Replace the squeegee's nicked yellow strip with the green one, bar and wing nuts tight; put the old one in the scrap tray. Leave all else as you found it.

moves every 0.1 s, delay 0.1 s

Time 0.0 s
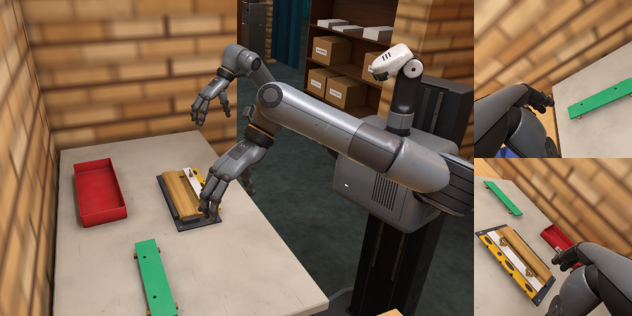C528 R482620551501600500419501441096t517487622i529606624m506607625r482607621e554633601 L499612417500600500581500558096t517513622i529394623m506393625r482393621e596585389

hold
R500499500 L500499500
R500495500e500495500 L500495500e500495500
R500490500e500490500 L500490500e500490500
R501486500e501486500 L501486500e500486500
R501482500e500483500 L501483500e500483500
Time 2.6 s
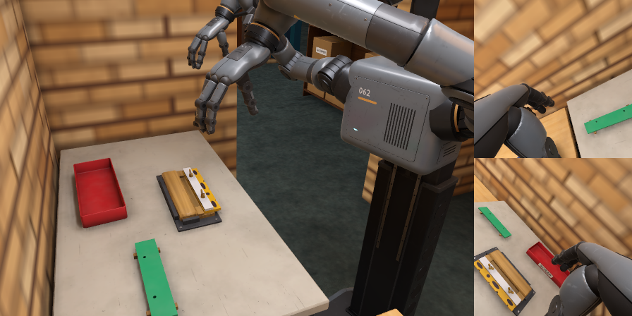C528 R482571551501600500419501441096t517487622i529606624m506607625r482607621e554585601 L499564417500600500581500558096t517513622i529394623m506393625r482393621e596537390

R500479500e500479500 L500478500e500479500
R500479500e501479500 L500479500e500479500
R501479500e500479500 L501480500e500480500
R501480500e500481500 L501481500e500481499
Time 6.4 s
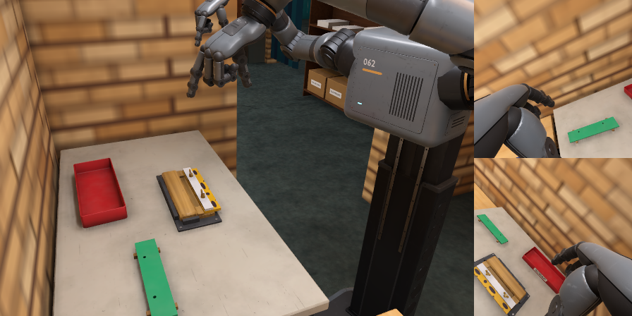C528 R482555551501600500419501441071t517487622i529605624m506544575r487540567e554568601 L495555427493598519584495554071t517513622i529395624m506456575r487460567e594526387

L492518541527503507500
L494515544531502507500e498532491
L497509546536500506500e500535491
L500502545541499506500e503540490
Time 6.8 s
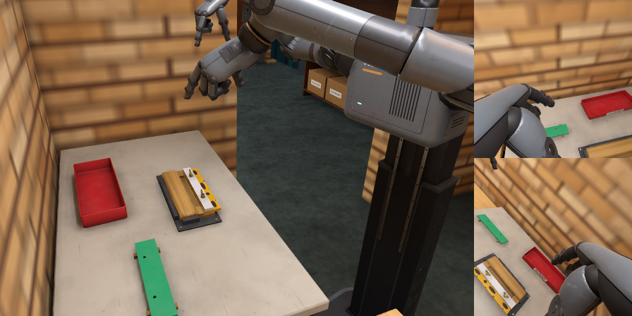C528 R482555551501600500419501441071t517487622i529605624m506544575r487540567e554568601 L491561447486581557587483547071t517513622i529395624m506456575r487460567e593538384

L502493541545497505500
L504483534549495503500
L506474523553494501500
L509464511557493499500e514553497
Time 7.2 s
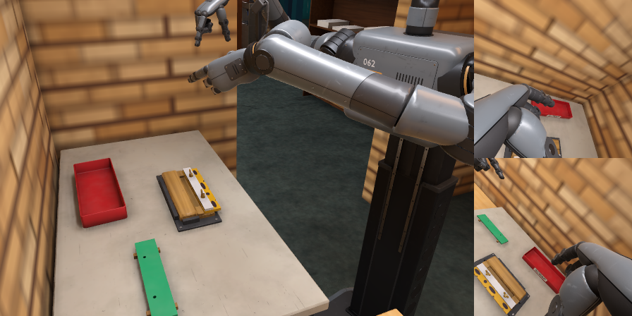C528 R482555551501600500419501441071t517487622i529605624m506544575r487540567e554568601 L491554464477526594586461532071t517513622i529395624m506456575r487460567e594556381

L515452498564494494500e516553501
L518444480570496489500e518555505
L517447456573497487500e521557510
L514460432574497485500
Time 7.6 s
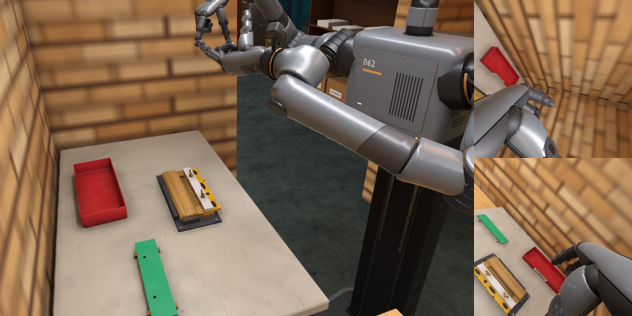C528 R482555551501600500419501441071t517487622i529605624m506544575r487540567e554568601 L497530459467442574580440489071t517513622i529395624m506456575r487460567e601578381

L512478412575496484500
L513499400575496484500
L515521395574495485500
L519543396572495486500e535549532
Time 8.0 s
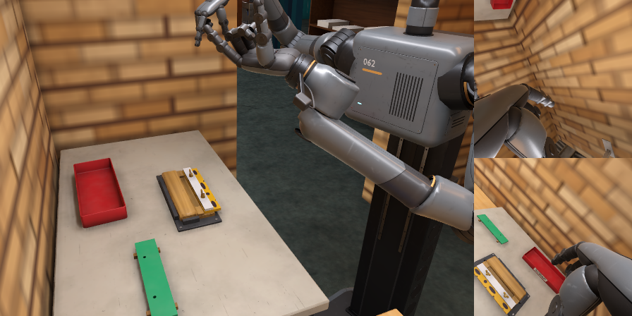C528 R482555551501600500419501441071t517487622i529605624m506544575r487540567e554568601 L503523418447416485570467437071t517513622i529395624m506456575r487460567e613600387

L526562403571494487500e537545535
L532577416568493487500e539538536
L539585431565492488500e539531536
L546589444562489490500e537526538
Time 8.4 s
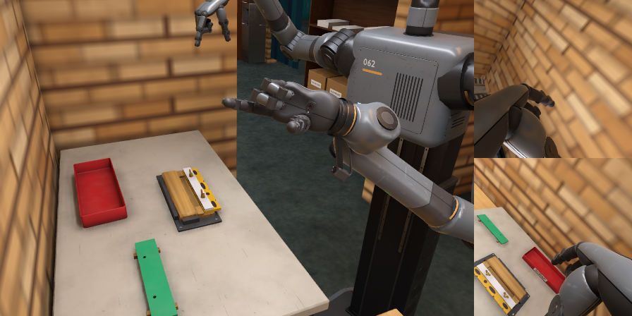C528 R482555551501600500419501441071t517487622i529605624m506544575r487540567e554568601 L515554377441480422575523438071t517513622i529395624m506456575r487460567e629617399

L553592454558485489500e534522540
L560591465554482488500e532517540
L565586478550481488500
L566578491545481489500
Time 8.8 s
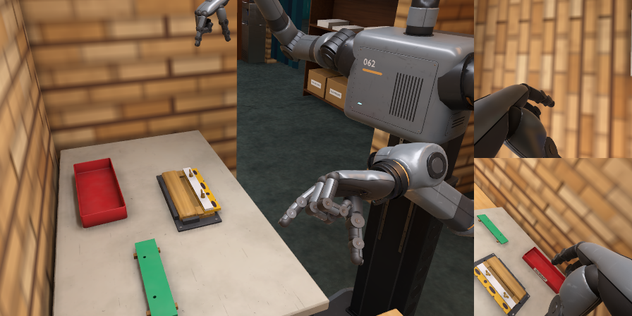C528 R482555551501600500419501441071t517487622i529605624m506544575r487540567e554568601 L539595359461556427588545488071t517513622i529395624m506456575r487460567e645627416

L565568501540482490500
L561557508536483490500
L556547513532484491500
L550539515527486492500
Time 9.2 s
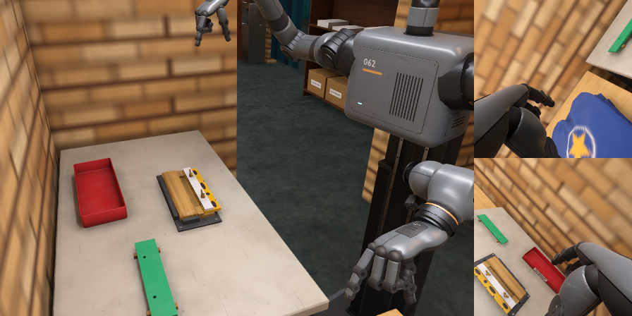C528 R482555551501600500419501441071t517487622i529605624m506544575r487540567e554568601 L567624362485592464590527533071t517513622i529395624m506456575r487460567e657629431

L544531516522488493500
L536522515518491494500
L528516512514493495500
L519510509510495496500
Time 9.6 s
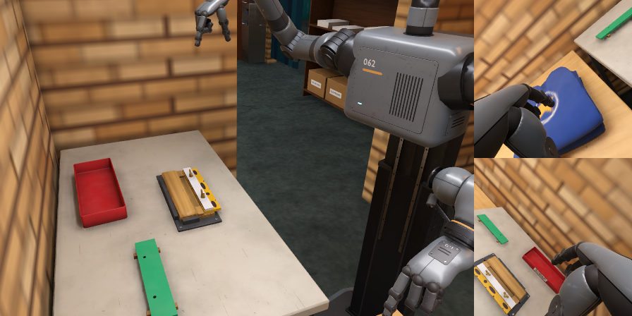C528 R482555551501600500419501441071t517487622i529605624m506544575r487540567e554568601 L585637370497600493585507552071t517513622i529395624m506456575r487460567e663629442

L511506505506497497500
hold
hold
L500500500
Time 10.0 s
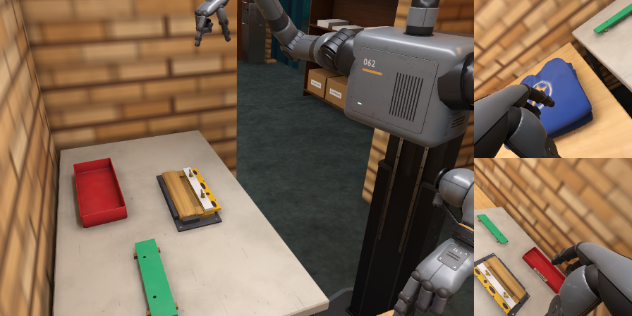C528 R482555551501600500419501441071t517487622i529605624m506544575r487540567e554568601 L589639372500600500583500556071t517513622i529395624m506456575r487460567e664628444

hold
hold
R500501500
R498504501500501500500
R495509502499502499500
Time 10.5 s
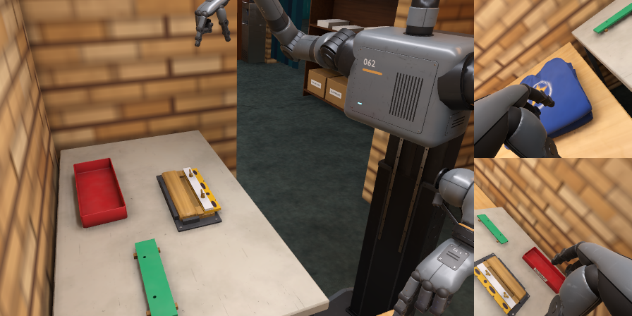C528 R482555551501600500419501441071t517487622i529605624m506544575r487540567e554568601 L590639372500600500583500556071t517513622i529395624m506456575r487460567e664628444

R493515502498503498500e499510498
R491520502498503497500e496514496
R489526502498504497500e497518495
R487531501498505496500e497520494
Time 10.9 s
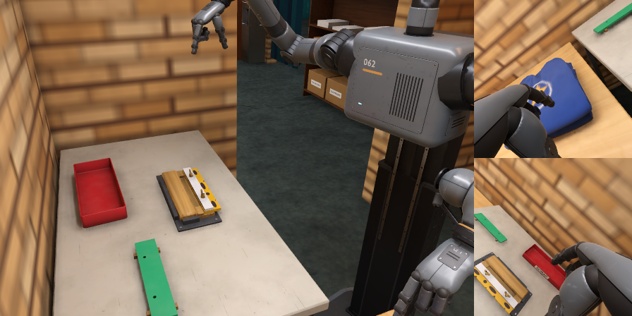C528 R478562552504600498417502445071t517487622i529605624m506544575r487540567e554572600 L590639372500600500583500556071t517513622i529395624m506456575r487460567e664628444

R486536497497504496500e498524493
R485541493497504496500e497526491
R486546488497504495500e496528488
R487550481498503495500e495531485
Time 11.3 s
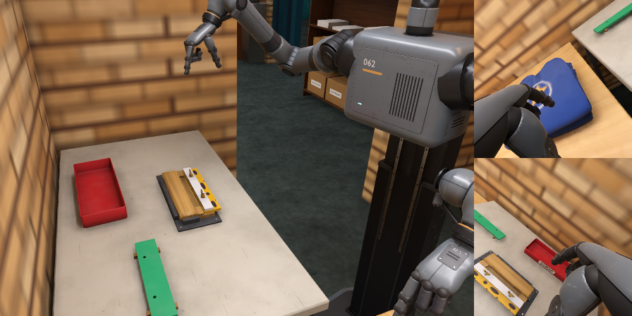C528 R472581549512599492413507451071t517487622i529605624m506544575r487540567e552584596 L590639372500600500583500556071t517513622i529395624m506456575r487460567e664628444

R488553473498501495500e493532481
R490554464497500495500e491533478
R493553454497499495500e491533474
R497551444498497496500e490533470
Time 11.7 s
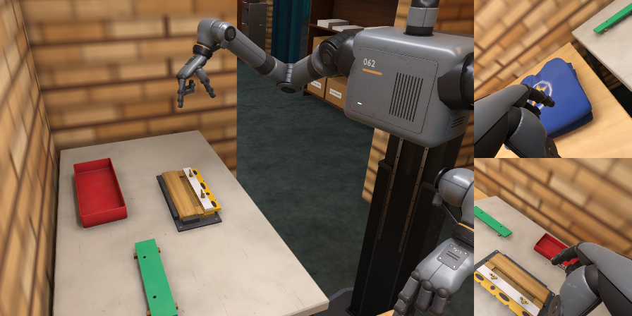C528 R468602536519598489414512451071t517487622i529605624m506544575r487540567e550595589 L589639372500600500583500556071t517513622i529395624m506456575r487460567e664628444

R501547435498494497500e489531467
R507543426498492498500e489530464
R512536419498491500500e489527461
R519528413498489501500e489524458
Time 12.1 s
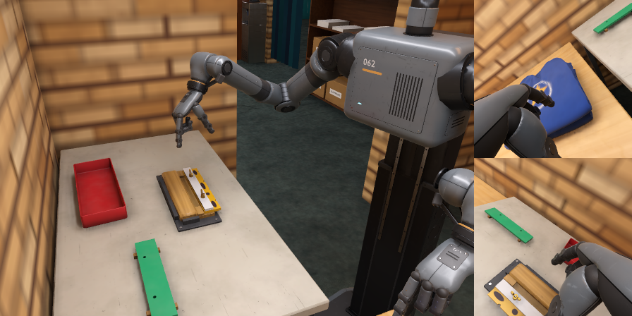C528 R471621507525596489419514443071t517487622i529605624m506544575r487540567e545608575 L589639372500600500583500556071t517513622i529395624m506456575r487460567e664628444

R526520409498487503500e490521456
R533512408498486505500e491518455
R539505409497486506500e492515455
R545499413496485507500e494512456
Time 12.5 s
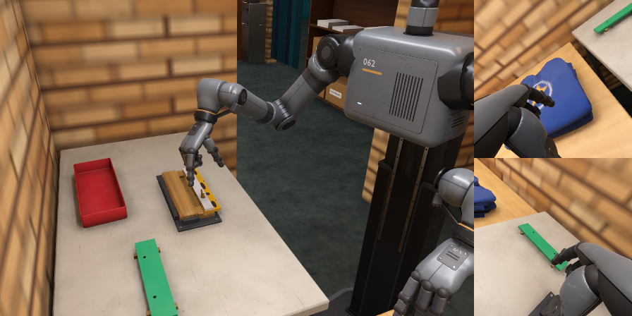C528 R483629468522597491431509428071t517487622i529605624m506544575r487540567e541617556 L589639372500600500583500556071t517513622i529395624m506456575r487460567e664628444

R551496419496484508500e496509458
R554496428497484508500e499506460
R556500437498484507500e503505464
R557506447500485506500e507505468
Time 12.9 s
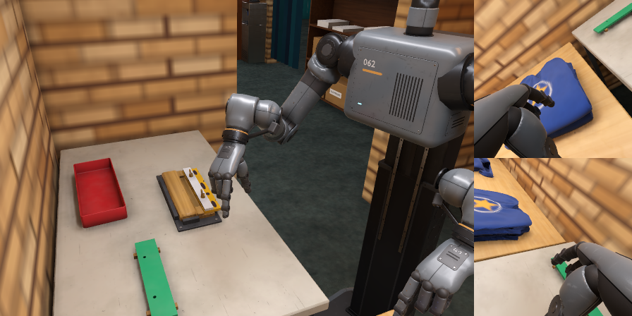C528 R506627435513599491450499413071t517487622i529605624m506544575r487540567e539621537 L589639372500600500583500556071t517513622i529395624m506456575r487460567e664628444

R555512457501485506500e510505472
R552515466502486505500e512505477
R548517473503487504500e512505481
R543516480503488504500e512504485
